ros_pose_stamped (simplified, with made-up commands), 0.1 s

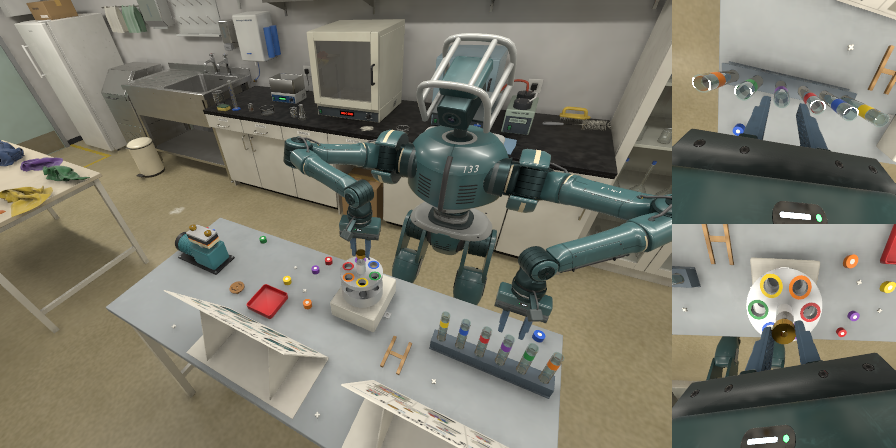R 385 -167 257, 1 0 -100, 26 -96 1, 29. L 413 265 183, 17 0 -98, -1 -100 0, 36. Base. Camera 1017 163 943, -66 -42 -63, -49 87 -8
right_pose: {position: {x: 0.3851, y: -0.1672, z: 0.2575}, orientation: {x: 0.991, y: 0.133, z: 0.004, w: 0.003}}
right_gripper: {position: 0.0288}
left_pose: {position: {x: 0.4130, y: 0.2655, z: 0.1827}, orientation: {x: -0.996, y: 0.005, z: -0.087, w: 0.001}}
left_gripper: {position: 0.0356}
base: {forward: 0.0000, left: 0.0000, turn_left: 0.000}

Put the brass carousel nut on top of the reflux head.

right_pose: {position: {x: 0.3854, y: -0.1681, z: 0.2443}, orientation: {x: 0.991, y: 0.133, z: 0.004, w: 0.003}}
right_gripper: {position: 0.0002}
left_pose: {position: {x: 0.4130, y: 0.2652, z: 0.1829}, orientation: {x: -0.996, y: 0.006, z: -0.086, w: 0.000}}
base: {forward: -0.0001, left: -0.0001, turn_left: 0.000}
